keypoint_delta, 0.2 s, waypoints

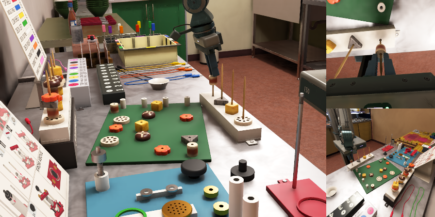R 142 307 1131, 23 97 4, -21 1 98, 13. Base. Camera 422, -2 35 94, 100 5 0

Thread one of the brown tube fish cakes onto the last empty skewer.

R485521497529491507529491507 B500500500
